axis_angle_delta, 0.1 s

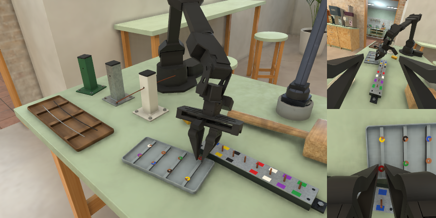R 391 -76 34, 32 5 -95, 20 -98 2, 11. L 327 202 204, 17 -98 -7, -98 -17 10, 66. Camera 758 180 419, -61 -62 -50, -69 72 -5

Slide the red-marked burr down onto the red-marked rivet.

right position: -1.1 2.0 1.8; rotation: 0.69 -0.25 -0.68 3.3; gripper: 0.1
left position: 0.0 0.0 0.0
